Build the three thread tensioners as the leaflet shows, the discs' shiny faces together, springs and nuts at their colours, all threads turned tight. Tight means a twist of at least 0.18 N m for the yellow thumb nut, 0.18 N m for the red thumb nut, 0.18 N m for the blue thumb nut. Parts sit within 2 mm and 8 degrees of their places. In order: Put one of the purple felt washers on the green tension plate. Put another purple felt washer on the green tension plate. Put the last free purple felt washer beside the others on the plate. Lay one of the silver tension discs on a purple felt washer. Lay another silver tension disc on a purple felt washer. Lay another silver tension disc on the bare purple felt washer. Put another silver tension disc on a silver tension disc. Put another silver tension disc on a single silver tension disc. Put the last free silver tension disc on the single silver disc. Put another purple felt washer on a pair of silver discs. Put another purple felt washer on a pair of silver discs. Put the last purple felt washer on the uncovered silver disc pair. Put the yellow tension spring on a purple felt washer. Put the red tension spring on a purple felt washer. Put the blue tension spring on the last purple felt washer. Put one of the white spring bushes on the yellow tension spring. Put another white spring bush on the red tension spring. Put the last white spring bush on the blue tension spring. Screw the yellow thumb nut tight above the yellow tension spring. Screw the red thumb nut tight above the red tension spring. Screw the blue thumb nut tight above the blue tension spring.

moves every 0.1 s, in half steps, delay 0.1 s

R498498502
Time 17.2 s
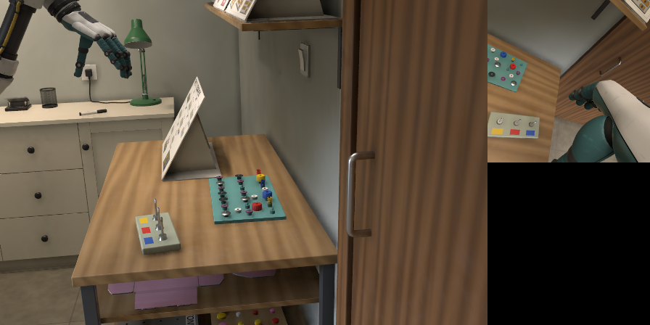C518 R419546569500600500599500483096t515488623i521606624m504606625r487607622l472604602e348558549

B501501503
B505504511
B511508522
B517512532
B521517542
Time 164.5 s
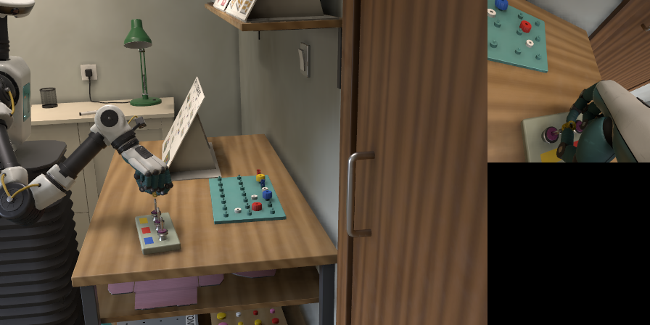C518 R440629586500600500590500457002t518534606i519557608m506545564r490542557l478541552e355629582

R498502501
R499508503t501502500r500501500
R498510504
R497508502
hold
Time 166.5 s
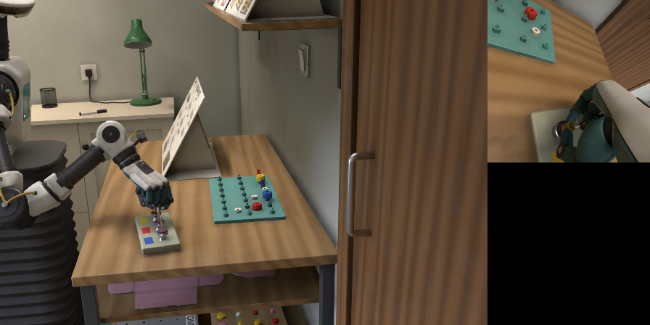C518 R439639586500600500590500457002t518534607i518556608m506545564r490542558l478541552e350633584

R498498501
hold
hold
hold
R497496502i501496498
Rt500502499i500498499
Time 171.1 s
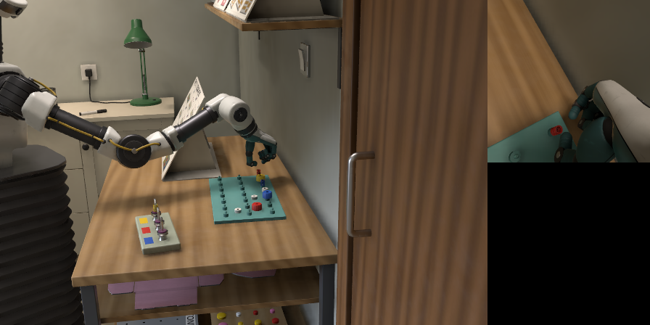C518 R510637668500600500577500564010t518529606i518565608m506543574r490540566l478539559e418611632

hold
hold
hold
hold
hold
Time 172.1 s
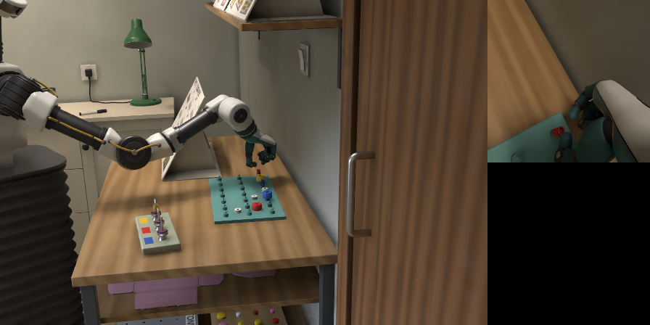C518 R509639667500600500577500564010t518529606i518565608m506543574r490540566l478539559e418612632

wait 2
R496496500
R496504500
R496520500
R496530500
R496526500
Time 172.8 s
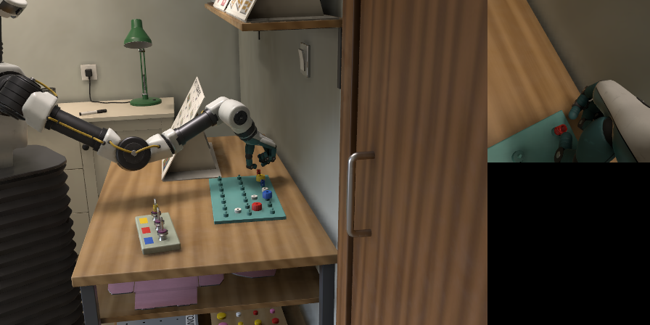C518 R509641667500600500577500564010t518529606i518565608m506543574r490540566l478539559e417613631

R496514500
hold
R498496500
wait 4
R496494500
hold
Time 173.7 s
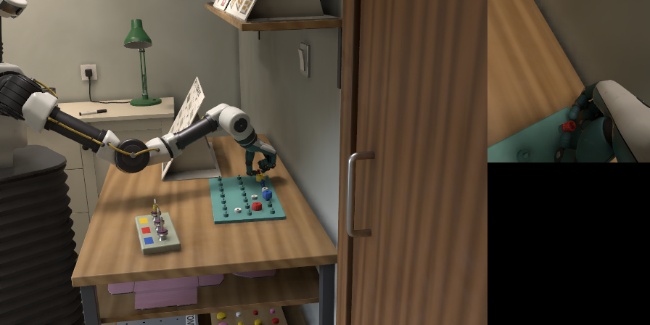C518 R509645667500600500577500564010t518529606i518565608m506543574r490540566l478539559e416615631

hold
hold
Rt500505500i500495500
hold
Ri501495500
Ri501495500
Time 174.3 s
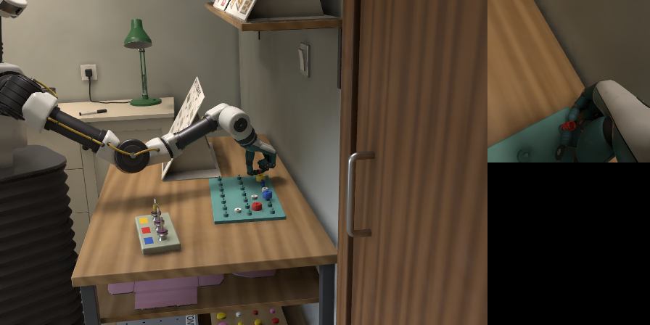C518 R509645667500600500577500564004t518533606i518561608m507543574r490540566l478539559e416615631

Rt500501500i501495500
Rt500498500i500499500
Rt500500498i500498498m500500499r500500499
Rt500502498i500498498m500500497r500500497l501500497
R498492502
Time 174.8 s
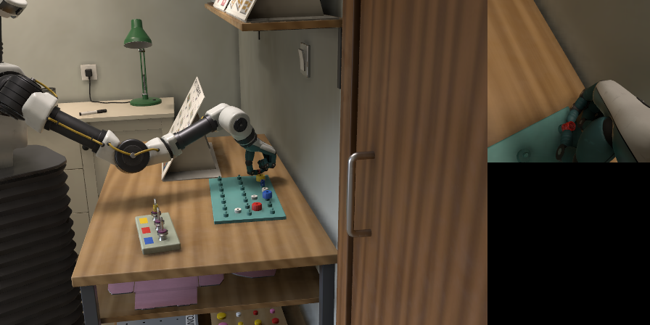C518 R509645667500600500577500564003t517533606i519558608m507543574r490540566l478539559e416615631

R496484502t501504499i501497499m500500497r500500497
R494474498500504500500i501496499m500500497r500500497l501500498
R492468494500510500500m500500497l500500498
R484464486500518500500t500503499i500496498m500500497r500500497l500500498
R474460476500526500500i500496498m500500497l500501498
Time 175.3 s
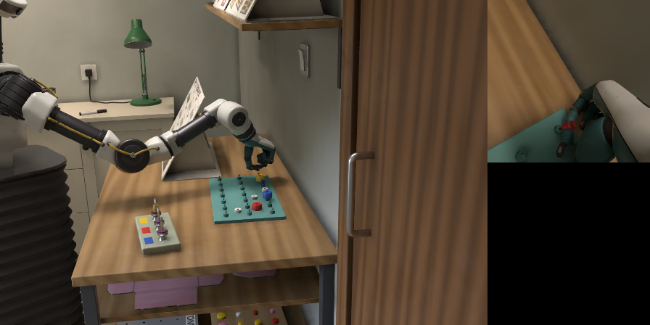C518 R508640666500600500580500560001t518534606i519557608m507543569r490540561l479539555e417615631

R462458466500534500500
R454458460500536500500m500501497r500501498l500501498
R450460452500536500500
R446464448500536500500
R442470446498536502500r500501499l500501499
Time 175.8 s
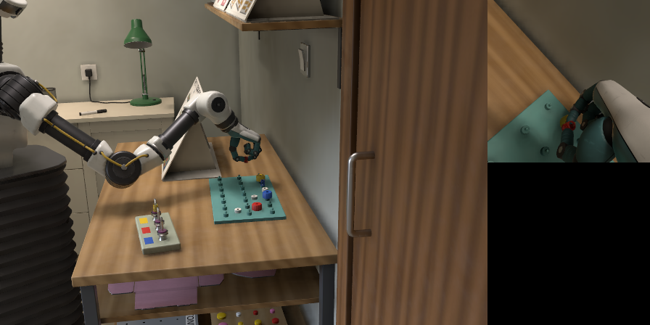C518 R498630656501600501594499533001t518534606i518557608m507544565r490541558l478540552e412621620

R442478446498534502500
R446484450500536502500
R452492454500536502500
R460498462500530502500
R472502474500522502500
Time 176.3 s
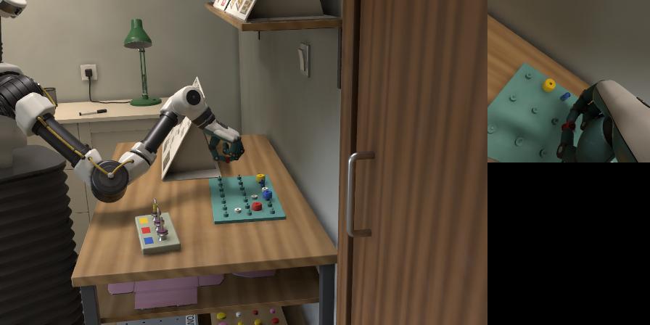C518 R485627643500600500600500501002t518534606i518557608m507544564r490542557l478541552e406623604

R482502486500514500500
R492500494498506500500
hold
R498496500
hold
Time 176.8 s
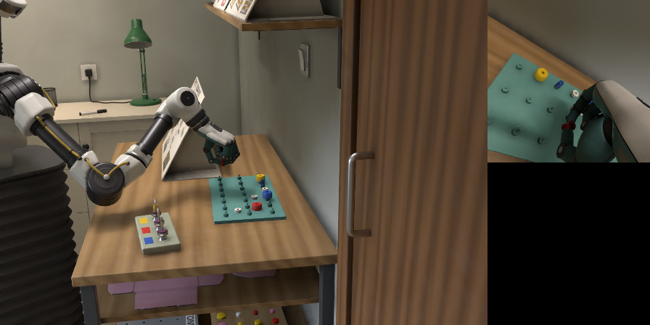C518 R482628640500600500600500492002t518534606i518557608m507544564r490542557l478541552e405624599

B500501497
B501503488
B502507474
B502511459
B503514447
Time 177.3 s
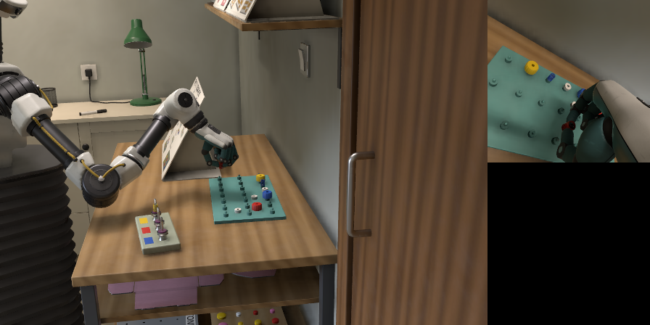C518 R480628632500600500599500487002t518534606i518557608m507544564r490542557l478541552e402624597

B504516438
B505518430
B505519426
B505519423
B505519424
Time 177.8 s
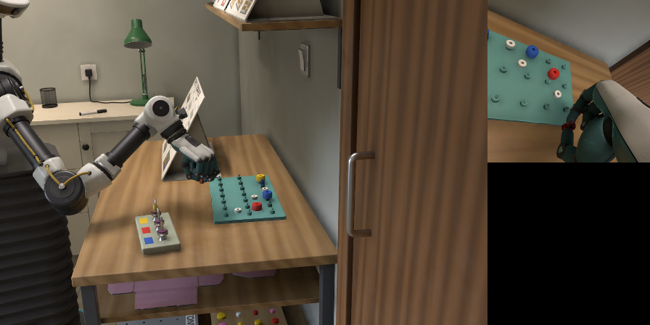C518 R467628600500600500593500464002t518534606i518557608m507544564r490542557l478541552e383624586

B504518429
B504516436
B504514445
B503511457
B501508470
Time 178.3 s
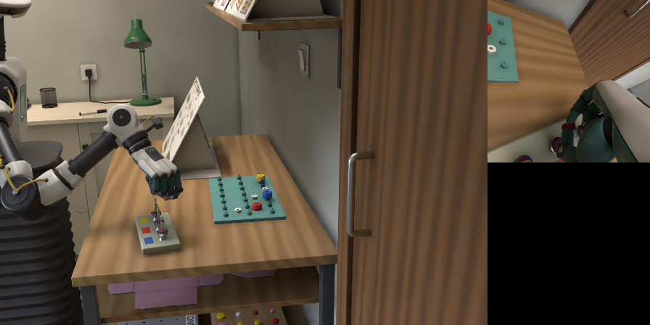C518 R447628573500600500582500443002t518534606i518557608m507544564r490542557l478541552e361624578

B501504484
hold
hold
hold
hold
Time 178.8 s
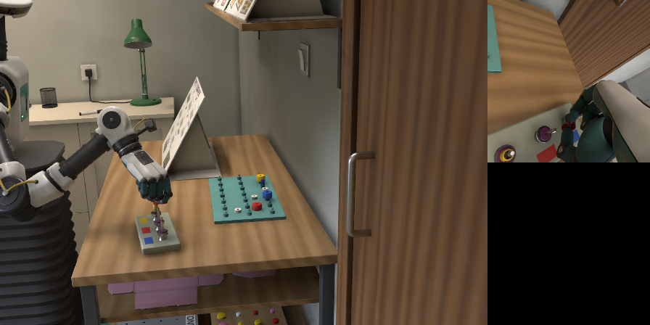C518 R443628569500600500579500439002t518534606i518557608m507544564r490542557l478541552e356624577

hold
R499498506
R500502512
R503504515500498500500
R500502512
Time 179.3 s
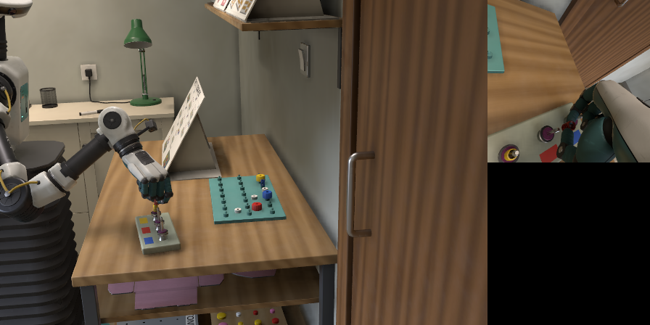C518 R443628570500600500580500439002t518534606i518557608m507544564r490542557l478541552e356625579

hold
hold
hold
hold
R499500503
R498506501
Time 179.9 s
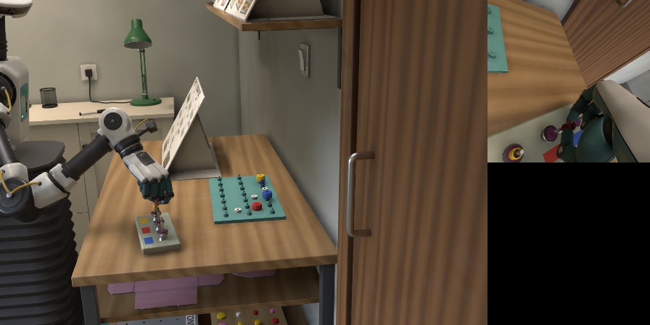C518 R443629571500600500580500440002t518534606i518557608m507544564r490542557l478541552e357626580

R498510501
R498510501
R497506502
hold
hold
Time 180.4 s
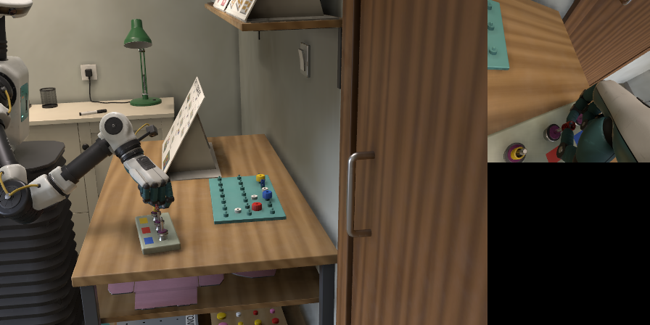C518 R443632571500600500580500440002t518534606i518557608m507544564r490542557l478541552e355627580

hold
R499506503
R499518503
R498526501
R498526501
R497520502
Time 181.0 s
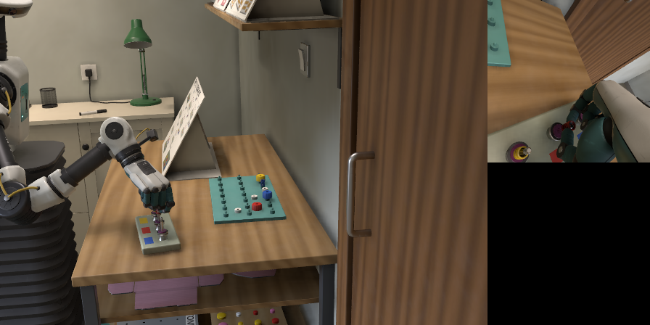C518 R443636571500600500580500440002t518534606i518557608m507544564r490542557l478541552e354628581

R498510504
hold
R498498501
hold
hold
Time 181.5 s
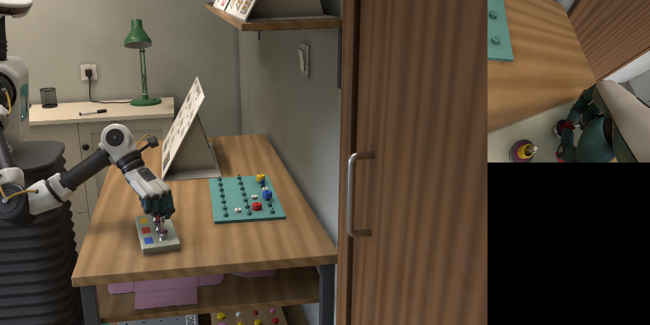C518 R443639571500600500580500440002t518534606i518557608m507544564r490542557l478541552e352629581

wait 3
R498496501
hold
hold
Rt500501500i500498499
R498494501t500501500i500499500
Rt500498500i500502500
R498492501t500496500i499504499
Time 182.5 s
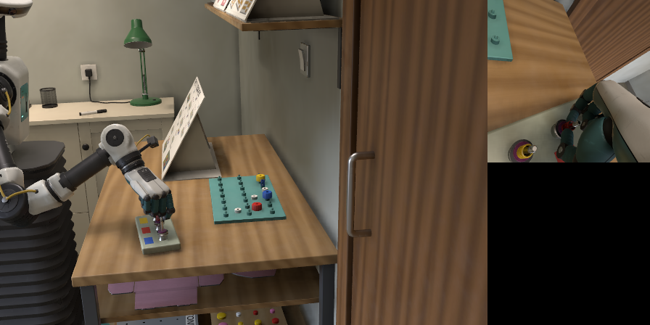C518 R443639571500600500580500440002t518534606i518557608m507544564r490542557l478541552e352629581

R498484501t500494500i499508499m500499502r500500502l500500501
R498472504m500499505r500498503l501498503
R498460504t500499500i500504500m500500506r500499506l501498505
R503454501m500500506
R522458490i500499500m500500505r500500504l500500503
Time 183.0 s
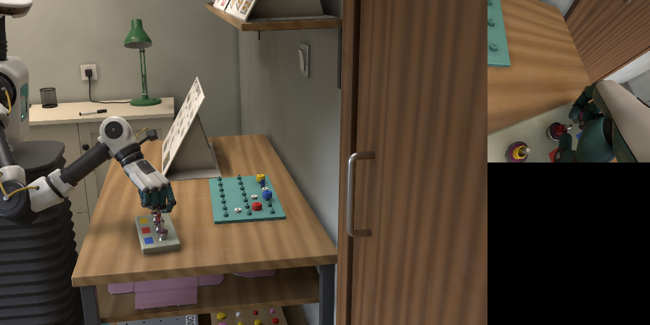C518 R443633571500600500580500440011t517528606i518565608m507544570r490540562l479539555e354627580

R547468481500502500500l500500503
R571490473r500500502l500500502
R584510467500502500500r500500502l500500502
R589526464
R583532466499502498500
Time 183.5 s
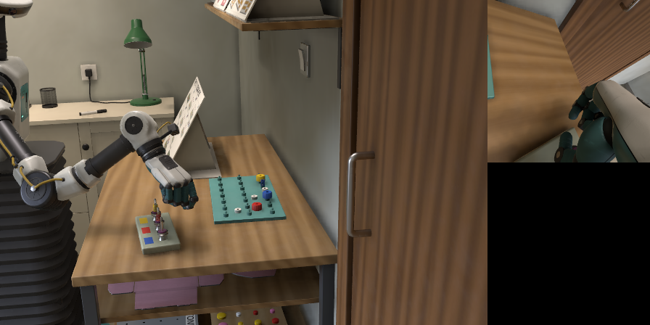C518 R459631564499600501579501439010t518529606i518565608m507543574r490540566l479539559e369623588

R562530474
R541522483
R519510493
R505500497
R498498501
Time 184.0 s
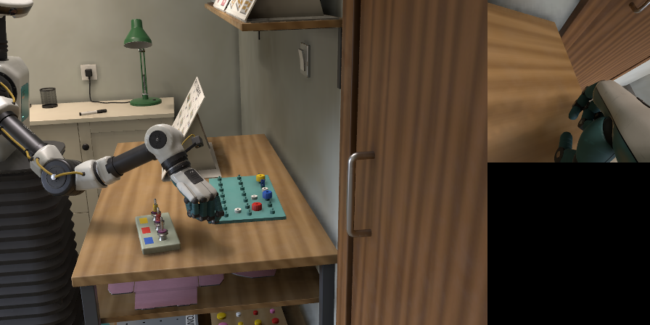C518 R472637559500600501579501439010t518529606i518565608m507543574r490540566l479539559e381617596

hold
hold
B500498507
B499495520
B498491534
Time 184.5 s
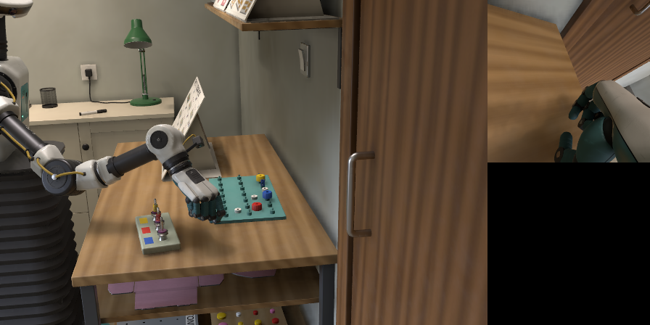C518 R474637561500600500580500440010t518529606i518565608m507543574r490540566l479539559e381617596

B497487547
B497484558
B496482567
B496480573
B496480576
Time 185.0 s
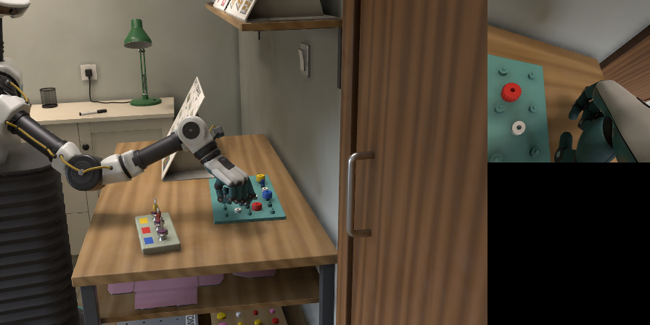C518 R493637588500600501590500457010t518529606i518565608m507543574r490540566l479539559e393617604

B497480575
B497481572
B497482566
B497485557
B497488545
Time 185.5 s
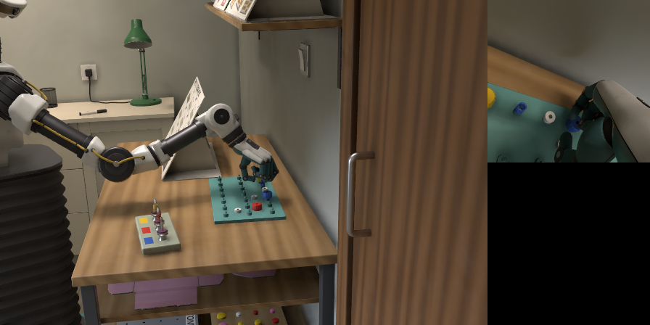C518 R508637630500600500598500482010t518529606i518565608m507543574r490540566l479539559e409617619

B498492532
B499495517
hold
hold
hold
